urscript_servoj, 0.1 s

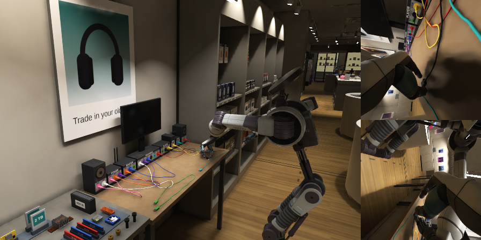R joints 98 104 -101 129 149 -47 -151, 417 -342 138, 61 44 -66, -50 86 11, 16, tips 21 33 153, 23 84 155, 9 54 92. L joints 108 -16 -125 56 82 -115 102, 674 -109 24, -43 55 -72, -71 -70 -11, 18, tips 21 -31 153, 23 -85 155, 8 -54 93. Torso joints 488. Base. Camera -138 1760 835, 49 -84 -24, -86 -50 1
servoj([1.7038, 1.8185, -1.7655, 2.2435, 2.5945, -0.8187, -2.6392]) # right
rq_move(221) # right
set_thumb([0.021, 0.033, 0.153]) # right
set_index([0.023, 0.084, 0.155]) # right
set_middle([0.009, 0.054, 0.092]) # right
servoj([1.8872, -0.2841, -2.1759, 0.9839, 1.4300, -2.0084, 1.7808]) # left
rq_move(216) # left
set_thumb([0.021, -0.031, 0.153]) # left
set_index([0.023, -0.085, 0.155]) # left
set_middle([0.008, -0.054, 0.093]) # left
set_torso([0.488])
set_base([0.000, 0.000, 0.0000])

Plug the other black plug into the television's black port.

servoj([1.7051, 1.8191, -1.7639, 2.2439, 2.5954, -0.8198, -2.6385]) # right
rq_move(220) # right
set_thumb([0.021, 0.032, 0.153]) # right
set_middle([0.009, 0.054, 0.093]) # right
servoj([1.8675, -0.2792, -2.1588, 0.9781, 1.3966, -2.0128, 1.7815]) # left
set_index([0.022, -0.085, 0.155]) # left
